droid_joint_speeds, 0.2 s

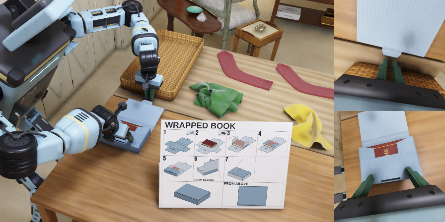R joints 127 29 -109 109 99 -45 -16, 459 -4 47, -1 48 -88, 100 2 0, 90. L joints 121 57 -101 115 84 -85 -31, 462 290 27, -1 8 -100, -100 0 1, 14. Torso joints 358. Base. Camera 905 -794 991, -23 71 -67, 94 35 4

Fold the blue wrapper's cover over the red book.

[0.00, 0.00, 0.00, 0.00, 0.00, 0.00, 0.00, 0.18, -0.03, -0.24, -0.11, -0.02, -0.21, -0.20, 0.24, 0.87, 0.000, 0.000, 0.000, 0.00]
